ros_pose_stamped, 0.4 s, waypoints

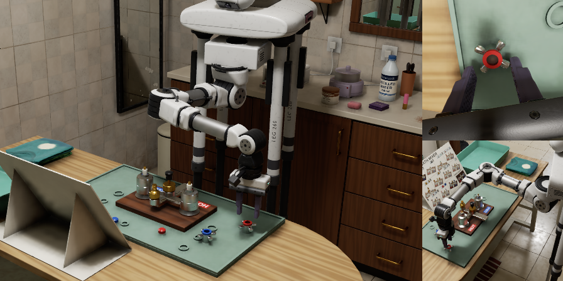R 713 230 79, 0 0 -100, -5 -100 0, 44. Base. Camera 2271 661 935, -88 -31 -36, -35 94 3
pose: {position: {x: 0.7130, y: 0.2301, z: 0.0794}, orientation: {x: -1.000, y: 0.024, z: 0.000, w: 0.001}}
gripper: {position: 0.0436}
base: {forward: 0.0000, left: 0.0000, turn_left: 0.000}

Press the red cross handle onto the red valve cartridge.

pose: {position: {x: 0.7131, y: 0.2303, z: 0.0657}, orientation: {x: -1.000, y: 0.024, z: -0.001, w: 0.002}}
base: {forward: 0.0001, left: 0.0000, turn_left: 0.000}
